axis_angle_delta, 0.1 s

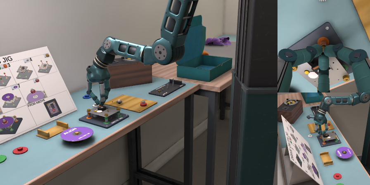R 441 -222 53, -2 1 -100, -99 10 2, 5, tips 0 -11 152, 8 5 151, -11 6 151. Base. Camera 176 1090 543, 8 -94 -32, -100 -7 -3

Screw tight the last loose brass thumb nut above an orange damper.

position: 0.0 0.0 -0.2; rotation: -0.03 -0.05 -1.00 14.2; gripper: 0.0; thumb: 0.1 0.5 -0.2; index: -0.2 -0.5 -0.2; middle: 0.3 -0.1 -0.2
base: 0.0 0.0 0.0
